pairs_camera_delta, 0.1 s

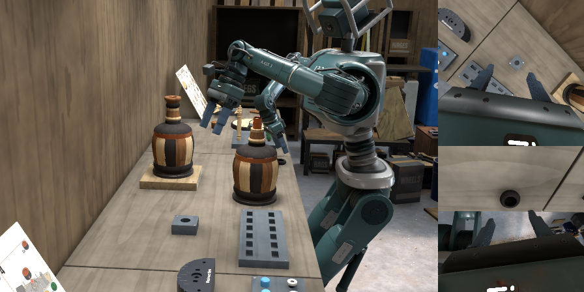R 255 7 2061, 39 86 34, -25 -26 93, 72. L -22 -52 1352, -40 91 7, -44 -26 86, 71. Base. Camera 634, 2 -96 -27

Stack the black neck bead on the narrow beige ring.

R: position x=+1 y=+18 z=+13 rotation rx=+0.7 ry=-1.3 rz=-0.6 | L: position x=+0 y=+0 z=+0 | base forward=+0 left=+0 turn_left=+0.0
